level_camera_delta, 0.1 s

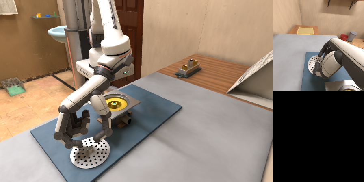R -121 352 319, 19 87 -45, -90 -3 -43, 14, tips 25 42 155, 25 91 156, 9 62 105, -14 57 94, -31 56 84. Camera 396, 1 49 87, 100 -2 0

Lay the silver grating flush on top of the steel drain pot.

R500504500500500500499i500500500m500500500r500500500l500500500
